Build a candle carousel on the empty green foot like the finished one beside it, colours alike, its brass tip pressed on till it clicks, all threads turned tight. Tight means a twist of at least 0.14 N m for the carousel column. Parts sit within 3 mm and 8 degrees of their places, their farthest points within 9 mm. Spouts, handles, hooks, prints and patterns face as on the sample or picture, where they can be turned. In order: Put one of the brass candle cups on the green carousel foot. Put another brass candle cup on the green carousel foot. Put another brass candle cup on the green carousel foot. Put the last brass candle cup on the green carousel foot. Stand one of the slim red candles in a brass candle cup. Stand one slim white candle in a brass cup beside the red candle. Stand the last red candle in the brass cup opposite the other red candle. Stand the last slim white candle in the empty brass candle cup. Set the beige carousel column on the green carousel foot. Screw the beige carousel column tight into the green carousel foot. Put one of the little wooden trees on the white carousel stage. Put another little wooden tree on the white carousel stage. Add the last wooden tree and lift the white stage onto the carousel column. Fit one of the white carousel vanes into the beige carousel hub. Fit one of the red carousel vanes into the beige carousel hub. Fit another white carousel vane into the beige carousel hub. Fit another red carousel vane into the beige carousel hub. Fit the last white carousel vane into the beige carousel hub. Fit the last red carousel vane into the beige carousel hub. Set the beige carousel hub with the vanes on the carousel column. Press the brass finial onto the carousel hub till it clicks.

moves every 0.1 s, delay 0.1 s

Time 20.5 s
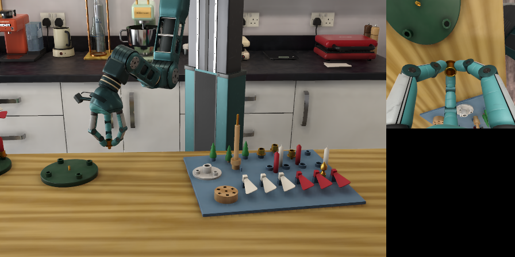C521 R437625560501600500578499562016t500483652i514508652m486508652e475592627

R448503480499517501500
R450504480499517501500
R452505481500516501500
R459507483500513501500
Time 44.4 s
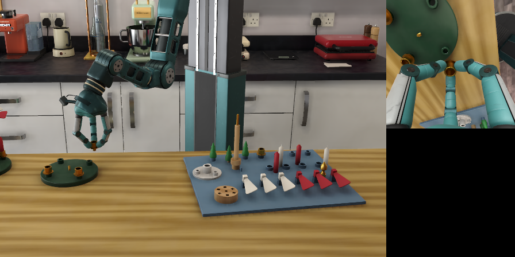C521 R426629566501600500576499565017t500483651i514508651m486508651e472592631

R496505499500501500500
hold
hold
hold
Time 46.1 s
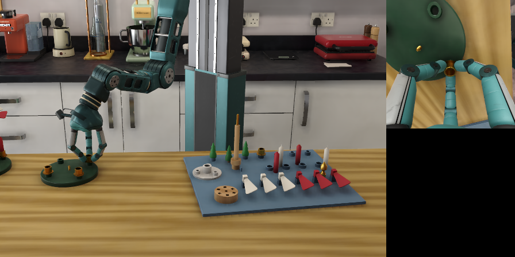C521 R424639565499600500577501564017t500483651i514508651m486508651e472593632

Rt500503499i495498498m505498498
R500499500t500501499i498499499m502499499
Rt500499500i501500500m499500500
R500499500t500499500i501501500m499501500
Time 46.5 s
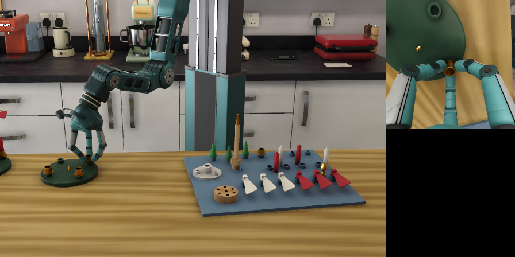C521 R424639565499600500577501564017t500482651i514508651m486508651e472593632

R500499500t500498500i502501500m498501500
R500499500t500498500i502501500m498501500
R500499500t500497500i503501500m497501500
R500498500i503502500m496502500
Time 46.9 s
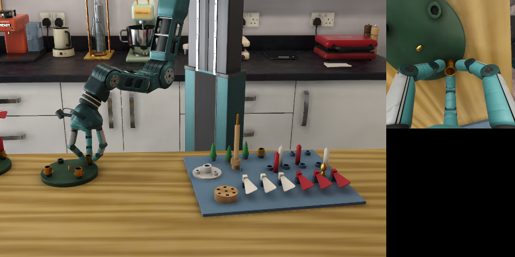C521 R424639565499600500577501564021t500480651i516509651m484509652e472593632

R500496500t500497501i503502501m496502501
R501490500
R504484501i502501501
R517480504500499500500t500499500
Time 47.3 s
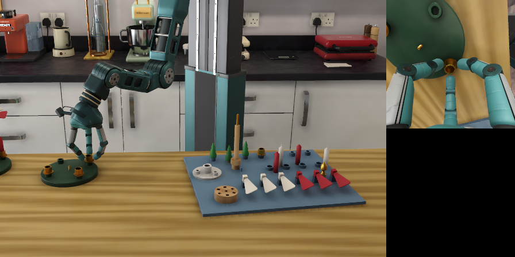C521 R424637565499600500577501564029t500477652i519511652m480511652e472593631

R532479508t500499500
R544483510500499500500
R551487511500499499500
R554490511500499499500
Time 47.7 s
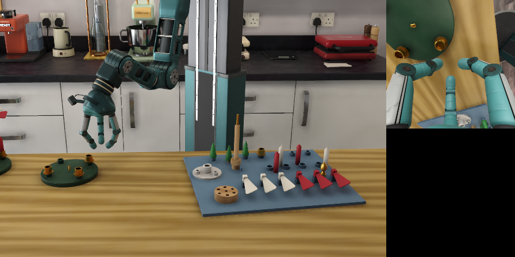C521 R436628568498600499576502565031t500476652i520512652m480512652e477594635

R554492510501498499500
R554494510
R554495509500498499500
R554496509500498500500
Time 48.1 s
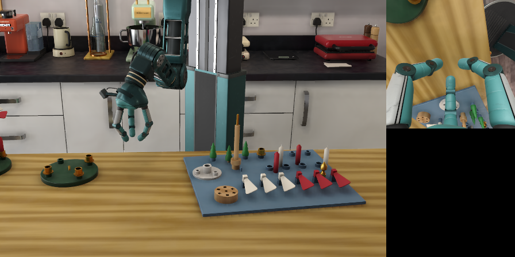C521 R459624572499600500575501567031t500476652i520512652m480512652e485597642

R554497508501498499500
R555497508501498499500
R555498507500498499500
R554498507500498499500
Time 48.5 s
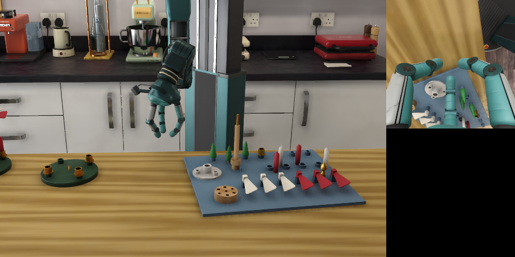C521 R483623576499600500572501569031t500476652i520512652m480512652e490597645

R554499506501497499500
R555500505501497499500
R555501505500497499500
R555501505500497499500
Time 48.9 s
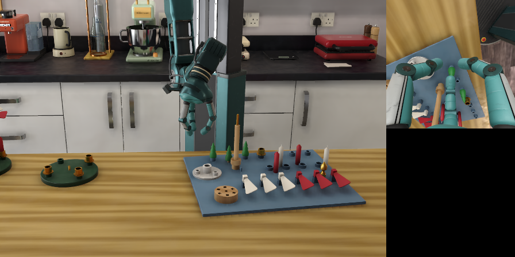C521 R506622578499600500570501572031t500476652i520512652m480512652e495597644

R555503505501497499500
R555504504501497499500
R554506503500497499500
R552509502500497499500
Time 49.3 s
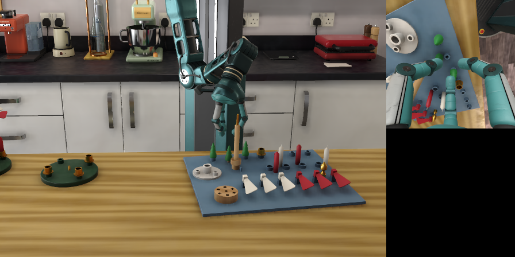C521 R530624580499600500567501575031t500476652i520512652m480512652e504595639

R548512502500497499500
R538516501500497499500
R527518501500497499500
R516516501
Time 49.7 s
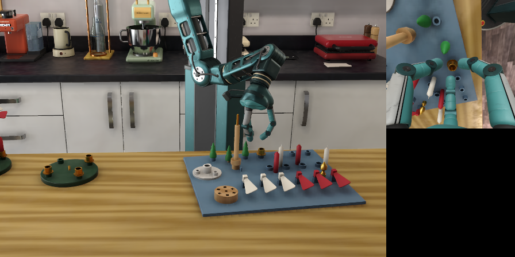C521 R550629581499600500563501577031t500476652i520512652m480512652e514591636

R507513500500499499500
hold
R499502500
hold
